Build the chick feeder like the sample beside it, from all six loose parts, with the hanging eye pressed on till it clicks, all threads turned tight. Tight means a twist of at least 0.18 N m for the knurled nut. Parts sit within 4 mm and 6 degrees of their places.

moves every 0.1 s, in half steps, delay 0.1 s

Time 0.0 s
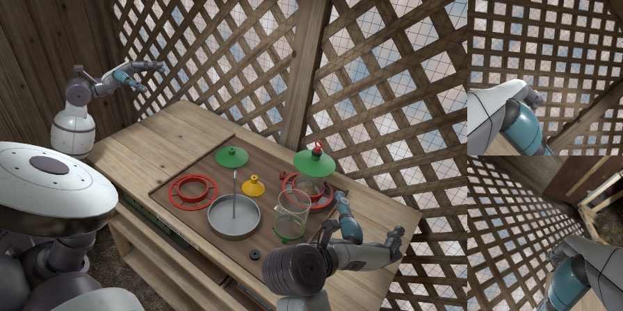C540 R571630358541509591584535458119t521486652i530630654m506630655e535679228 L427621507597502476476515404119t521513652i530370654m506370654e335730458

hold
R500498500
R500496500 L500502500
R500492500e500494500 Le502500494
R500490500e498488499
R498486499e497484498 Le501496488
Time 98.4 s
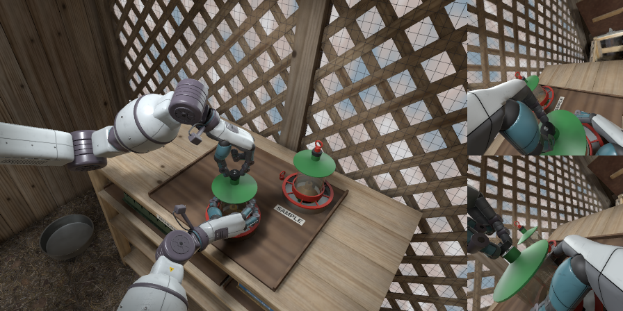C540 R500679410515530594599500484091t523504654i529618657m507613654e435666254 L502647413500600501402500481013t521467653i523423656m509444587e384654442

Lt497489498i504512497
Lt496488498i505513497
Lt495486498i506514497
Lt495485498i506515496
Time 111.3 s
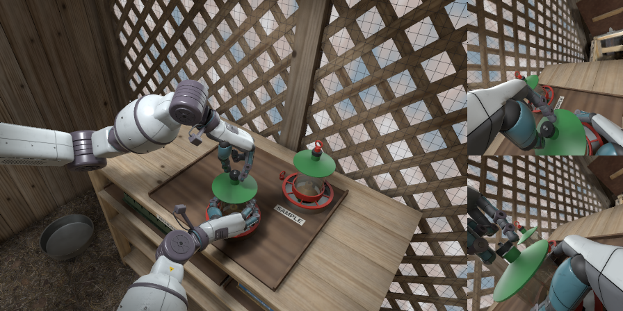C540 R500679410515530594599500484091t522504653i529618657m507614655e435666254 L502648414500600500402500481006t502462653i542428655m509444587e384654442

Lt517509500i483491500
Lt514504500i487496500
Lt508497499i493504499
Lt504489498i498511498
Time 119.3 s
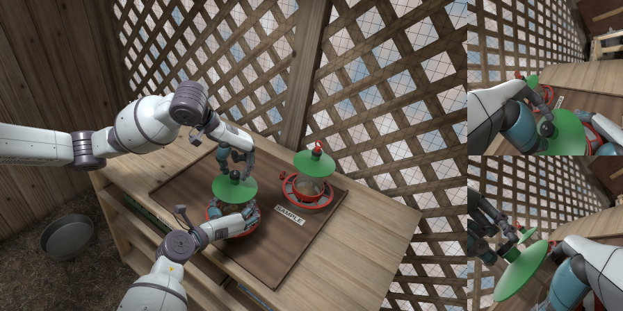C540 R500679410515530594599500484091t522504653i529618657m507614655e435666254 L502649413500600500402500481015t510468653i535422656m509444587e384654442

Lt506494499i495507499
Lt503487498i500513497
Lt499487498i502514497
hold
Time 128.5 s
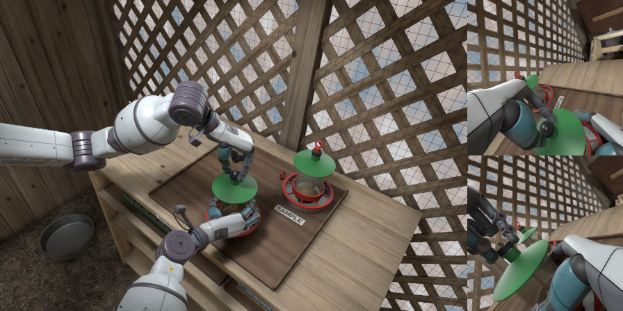C540 R500679410515530594599500484091t523505653i529618657m507614655e435667254 L501649413500600500402500481002t503460653i541430656m509444587e384654442

Lt501505500i500495499
Lt508509500i492491500
Lt515510500i485490500
Lt517508500i484493500
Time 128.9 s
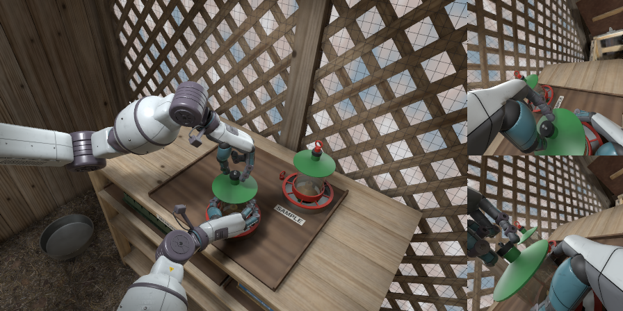C540 R500679410515530594599500484091t523505653i529618657m507614655e435667254 L501649413500600500402500481012t507466653i537423656m509444587e384655442

Lt512502499i490500499
Lt506494499i496507499
Lt503488498i500513498
Lt499487498i501514497
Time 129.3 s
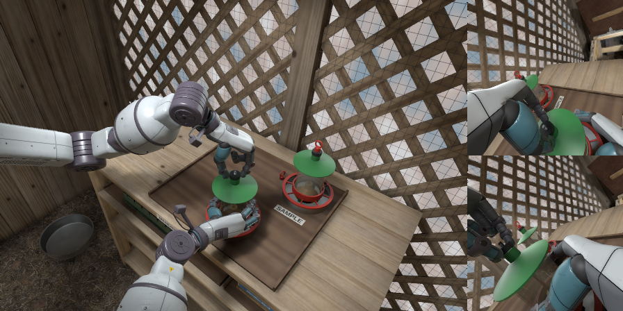C540 R500679410515530594599500484091t523504653i529618657m507614655e435666254 L502649413500600500402500481015t521468653i524421656m509444587e384655442

Li502513497
Lt497489498i503513497
Lt496488498i504513496
Lt495487498i505514496
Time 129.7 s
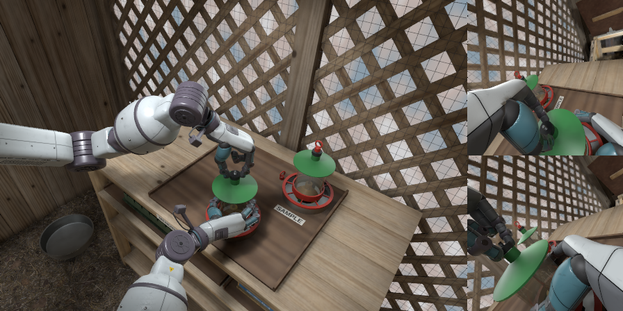C540 R500679410515530594599500484091t523504653i529618657m507614655e435666254 L502649413500600500402500481013t519467653i526422656m509444587e384655442

Lt495486498i506515496
Lt495485498i505516496
Lt497484498i503516496
Lt499484499i500516497
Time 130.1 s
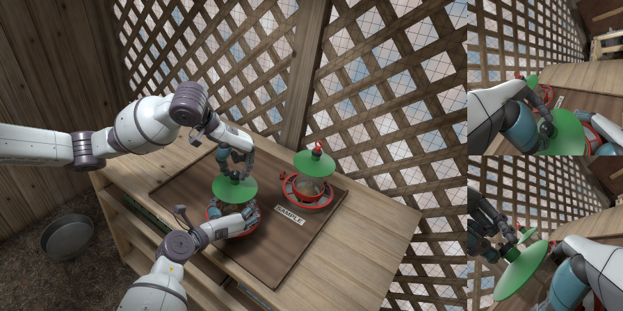C540 R500679410515530594599500484091t523505653i529618657m507614655e435667254 L501649413500600500402500481006t509462653i537427656m509444587e384655442

Lt496496500i503504500
Lt496499500i504501500
Lt495501499i504499499
Lt498503500i502497500
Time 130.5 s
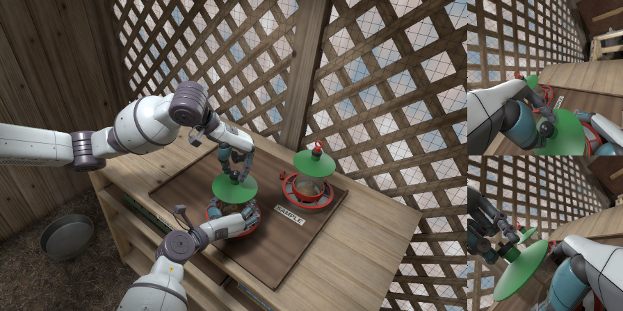C540 R500679410515530594599500484091t523505653i529618657m507614655e435667254 L501649413500600500402500481003t503460653i542430656m509444587e384655442

L502502501t504507500i495493500
Lt513510500i488490500
Lt517509500i483492500
Lt514505500i487496500
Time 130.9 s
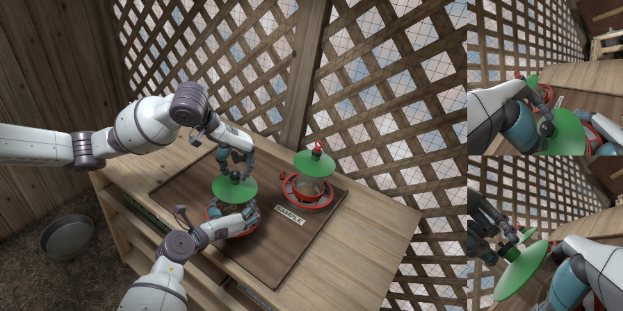C540 R500679410515530594599500484091t523505653i529618657m507614655e435667254 L502649413500600501402500481017t514469653i531420656m509444587e384655442

Lt508497499i493504499
Lt504490499i499511498
Lt502487498i500514497
Lt499489498i502514497
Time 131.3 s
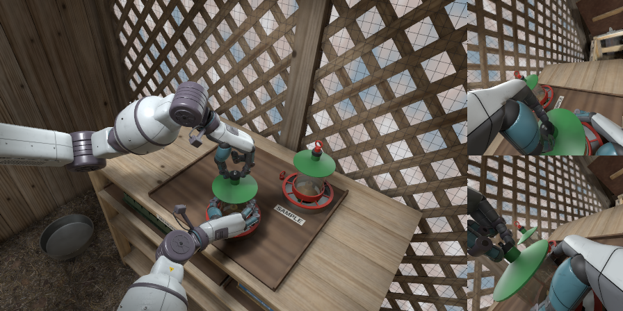C540 R500679410515530594599500484091t523505653i529618657m507614655e435666254 L502649413500600501402500481015t521468653i524421656m509444587e384655442

Lt498489498
Lt497488498i505514497
Lt496487498i505514496
Lt496486498i506515496
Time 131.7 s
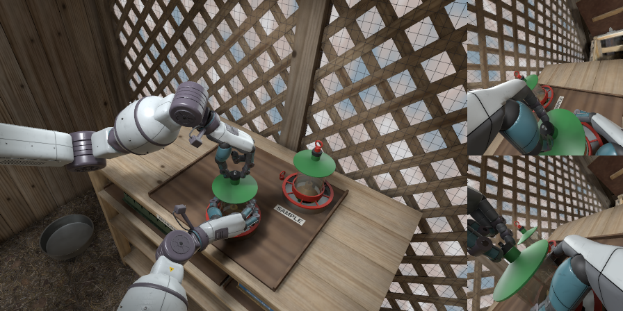C540 R500679410515530594599500484091t523505653i529618657m507614655e435666254 L502649413500600500402500481012t516466653i528423656m509444587e384655441

Lt496485498i505515496
Lt498485498i504516496
Lt499485499i501515497
Li499514497
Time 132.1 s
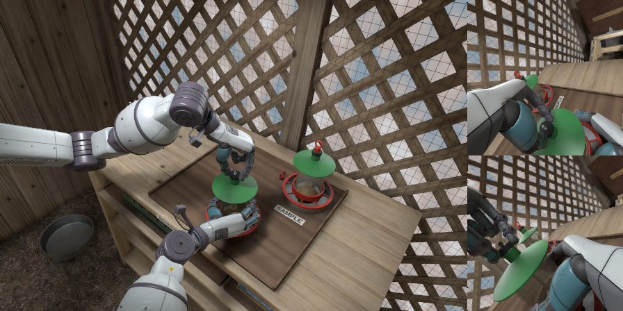C540 R500679410515530594599500484091t523505653i529618657m507614655e435666254 L502649413500600500402500481003t507460653i538429656m509444587e384655442

Lt496499500i503502500
Lt495502500i505499500
Lt496503500i504497500
Lt501506500i498494500
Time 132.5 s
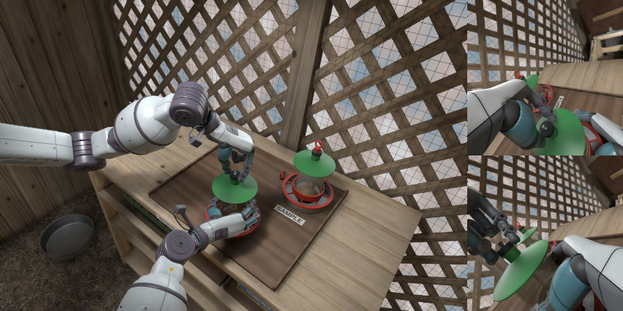C540 R500679410515530594599500484091t523505653i529618657m507614655e435667254 L502649413500600501402500481004t502461653i543429656m509444587e384655442

L500502500t510509500i490491500
Lt516510500i484491500
Lt516508500i485493500
Lt511501499i491501499
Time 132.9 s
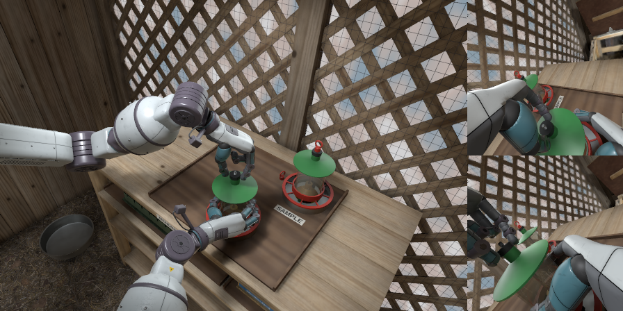C540 R500679410515530594599500484091t523505653i529618657m507614655e435666254 L501649413500600501402500481019t517471653i528419656m509444587e383655442

Lt506492498i497509498
Lt503487498i500514497
Lt498488498i501514497
Li502513497
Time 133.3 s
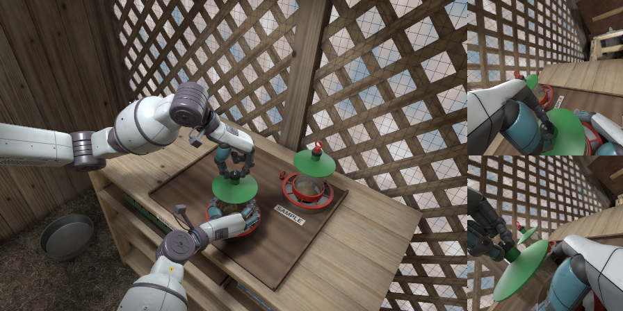C540 R500679410515530594599500484091t523505653i529618657m507614655e435666254 L502649413500600500402500481013t522466652i524422655m509444587e383655442

Lt497490498i504513497
Lt496489498i505513496
Lt495488498i506514496
Lt495486498i505515496
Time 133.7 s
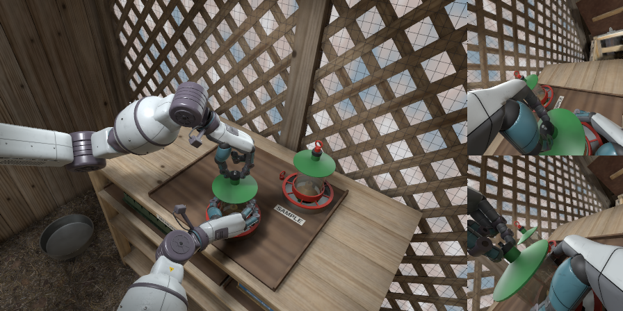C540 R500679410515530594599500484091t523505653i529618657m507614655e435666254 L502649413500600500402500481011t516465653i529423656m509444587e383655442

Lt496485499i504515497
Lt498485499i503516497
Lt500485499i501516497
Lt496497500i503504499
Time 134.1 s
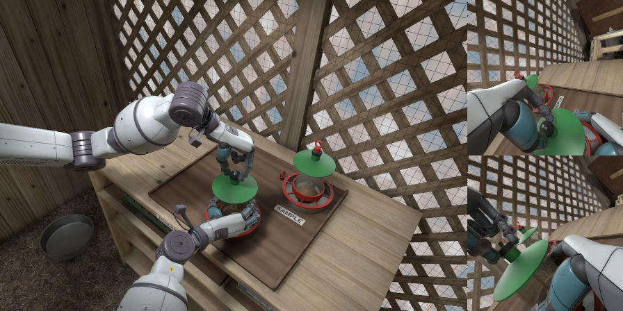C540 R500679410515530594599500484091t523505653i529618657m507614655e435666254 L501649413500600501402500481004t507461653i538428656m509444587e384655442

Lt495500500i503500499
Lt495502500i503498500
Lt499504500i500496500
Lt507508500i494492500
